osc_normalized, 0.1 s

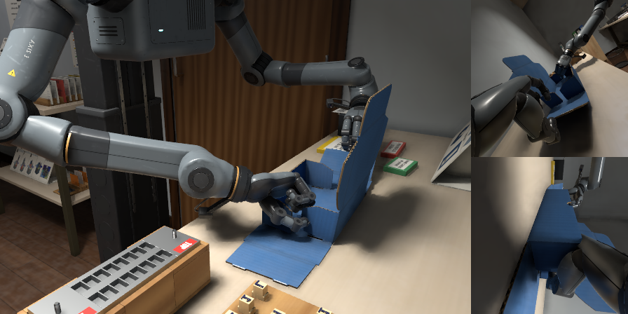R 506 -125 26, 82 1 -57, 14 97 22, 0, tips 12 36 107, 24 48 108, 6 45 63, -14 43 56. L 480 187 65, 11 -47 -88, -21 85 -48, 22, tips 17 -20 108, 26 -72 109, 6 -44 75, -13 -40 67. Base. Camera 718 -705 376, -51 79 -34, 84 54 -1

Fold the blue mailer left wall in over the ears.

[0.000, 0.000, 0.000, 0.000, 0.000, 0.000, 1.00, 0.000, 0.000, 0.000, 0.000, 0.000, 0.000, 0.000, 0.000, 0.000, 0.000, 0.000, 0.000, -0.003, -0.062, 0.056, -0.047, -0.009, 0.002, 0.63, 0.000, 0.000, 0.000, 0.000, 0.000, 0.000, 0.000, 0.000, 0.000, 0.000, 0.000, 0.000, 0.000, 0.000, 0.000]
